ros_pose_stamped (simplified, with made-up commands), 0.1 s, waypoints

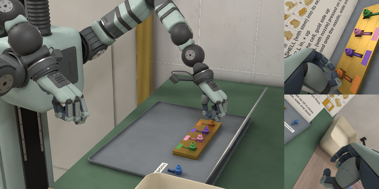R 455 -307 175, 1 1 -100, 100 0 1, 10, tips 14 23 90, 14 56 92, 6 36 62, -8 34 55. L 587 150 37, 0 0 -100, -96 27 0, 0, tips 14 -30 90, 15 -47 92, 5 -36 62, -8 -34 56. Base. Camera 1019 -879 549, -52 78 -36, 84 55 -1
right_pose: {position: {x: 0.4549, y: -0.3074, z: 0.1749}, orientation: {x: 0.707, y: 0.707, z: 0.006, w: 0.000}}
right_gripper: {position: 0.0102}
right_thumb: {thumb_x: 0.0144, thumb_y: 0.0231, thumb_z: 0.0904}
right_index: {index_x: 0.0144, index_y: 0.0556, index_z: 0.0915}
right_middle: {middle_x: 0.0057, middle_y: 0.0363, middle_z: 0.0620}
right_ring: {ring_x: -0.0084, ring_y: 0.0338, ring_z: 0.0555}
left_pose: {position: {x: 0.5869, y: 0.1499, z: 0.0365}, orientation: {x: -0.606, y: 0.796, z: -0.002, w: 0.001}}
left_gripper: {position: 0.0000}
left_thumb: {thumb_x: 0.0142, thumb_y: -0.0297, thumb_z: 0.0900}
left_index: {index_x: 0.0154, index_y: -0.0474, index_z: 0.0918}
left_middle: {middle_x: 0.0054, middle_y: -0.0362, middle_z: 0.0623}
left_ring: {ring_x: -0.0084, ring_y: -0.0338, ring_z: 0.0556}
base: {forward: 0.0000, left: 0.0000, turn_left: 0.000}

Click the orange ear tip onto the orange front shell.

right_pose: {position: {x: 0.4551, y: -0.3071, z: 0.1752}, orientation: {x: 0.707, y: 0.707, z: 0.006, w: 0.000}}
right_gripper: {position: 0.0105}
right_thumb: {thumb_x: 0.0145, thumb_y: 0.0233, thumb_z: 0.0904}
right_index: {index_x: 0.0143, index_y: 0.0556, index_z: 0.0915}
right_middle: {middle_x: 0.0057, middle_y: 0.0364, middle_z: 0.0614}
right_ring: {ring_x: -0.0084, ring_y: 0.0338, ring_z: 0.0551}
left_pose: {position: {x: 0.5868, y: 0.1500, z: 0.0360}, orientation: {x: -0.604, y: 0.797, z: -0.003, w: 0.002}}
left_gripper: {position: 0.0002}
left_thumb: {thumb_x: 0.0142, thumb_y: -0.0316, thumb_z: 0.0901}
left_index: {index_x: 0.0154, index_y: -0.0424, index_z: 0.0918}
left_middle: {middle_x: 0.0053, middle_y: -0.0364, middle_z: 0.0626}
left_ring: {ring_x: -0.0083, ring_y: -0.0338, ring_z: 0.0560}
base: {forward: -0.0004, left: -0.0002, turn_left: 0.000}
